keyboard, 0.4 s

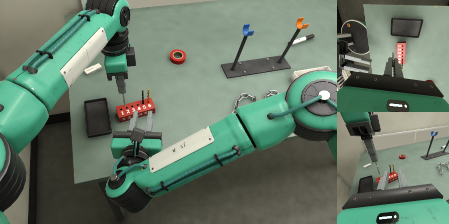R -30 560 351, 7 24 97, 99 -10 -5, 26. L -90 543 432, 7 99 -14, -13 15 98, 5. Camera 715, 5 83 55, 100 -6 0

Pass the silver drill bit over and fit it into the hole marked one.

R> d25 r3 s6 L> a12 f44 w18 i7 e1 j2 x5
